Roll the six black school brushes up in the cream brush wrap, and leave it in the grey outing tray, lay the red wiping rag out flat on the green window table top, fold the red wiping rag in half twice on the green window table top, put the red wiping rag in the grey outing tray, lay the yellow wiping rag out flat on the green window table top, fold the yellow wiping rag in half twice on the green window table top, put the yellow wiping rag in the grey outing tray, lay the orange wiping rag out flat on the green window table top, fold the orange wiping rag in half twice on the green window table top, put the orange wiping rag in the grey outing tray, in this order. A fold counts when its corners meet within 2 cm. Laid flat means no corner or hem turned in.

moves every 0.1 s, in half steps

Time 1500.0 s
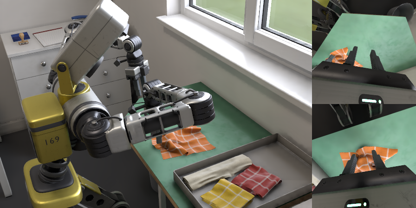C530 R488709547500600500461500592046e524640486 L474689602511599493548501588034e405631640

R517486476500526500500 L560520474501496503500
R514488477500528500494 L557520475501494503495
R512492479500528500500 L555520476501494503500e572484480
R513496479500528500494 L555520474501494503495
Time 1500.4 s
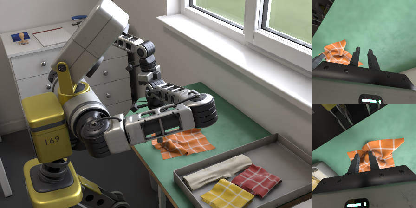C530 R492707542500600500480500598026e525638479 L486693597509599494544501590024e420628637

R513498481500526500500 L553522476501496503500
R511500480500526500494 L552524478501496503496
R511502480500526500500 L550524477501494503500
R512506479500524500495 L550524477501494503497
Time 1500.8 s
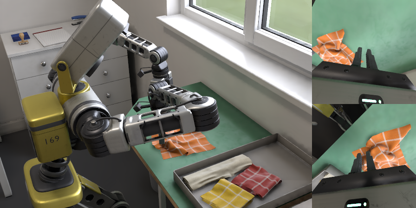C530 R494707538500600500500500600014e526637474 L498698592506600495541502591015e434628632

R512512479500522500500 L548524478501496503500
R513516479500524500492 L547526480501496503500
R511520480500524500500 L547528480503496503500
R510520484500522500500 L547528480503496503496e550510464
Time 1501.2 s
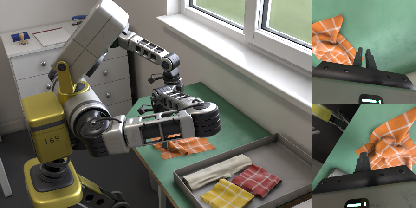C530 R497710533500600500517500598000e526639469 L508704587504600497538501593012e446631625

R508520488500522500500 L545530479502496501500e546512465
R505520491500522500500 L544530481502494501500
R501518496500514500500 L542532483501494503500
R500516500 L543532481501496503495
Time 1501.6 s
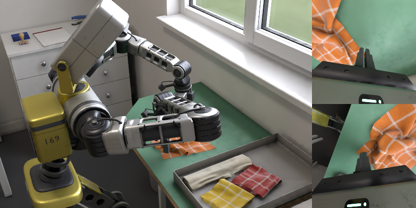C530 R498714531500600500531500595000e526641467 L517710583502600498534501594005e456635618

R500514500e501500504 L540534482503496503500
R500514500 L537532483503496503500
R500514500500500500500 L524524491
R500514500 L510516497
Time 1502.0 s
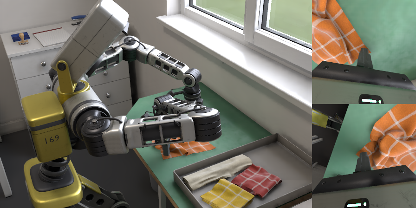C530 R498717531500600500531500595000e527642468 L525717580499600500532500595000e463640610

R500510500 L502510501
R500508500 L500508500
hold
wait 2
L499504504
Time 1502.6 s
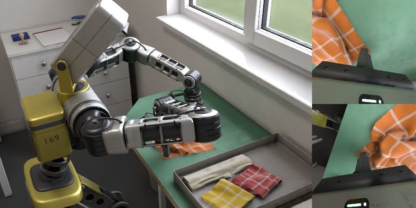C530 R498718531500600500531500595000e527643468 L525718580500600500532500595000e463641610

R499506497 L497504508
L497504509
R498506495 L494504511
R498506493 L494504513
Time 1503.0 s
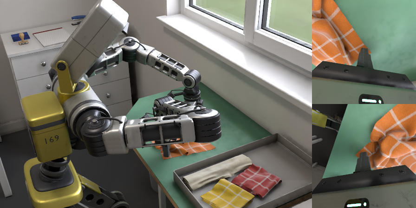C530 R498718531500600500531500595000e527643468 L525718581500600500532500595000e463641611

R498506493 L495504515
R498506493 L495504515
R496506492 L495504515
R496506492 L494504517
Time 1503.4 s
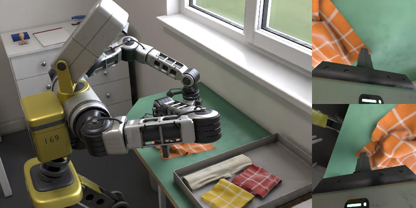C530 R497718530500600501531499595000e527643467 L524718584500600500532500595000e461641613

R497506490 L494504519
R497506490 L492504518
R497506490 L492504518
L494504519
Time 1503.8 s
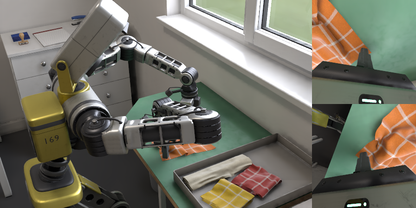C530 R497718529500600501531499595000e527643466 L522718588500600500532500595000e459641615

R498506493 L494504519
R497506490 L494504519
R497506490 L494504519e491494508
R498506493 L494504519
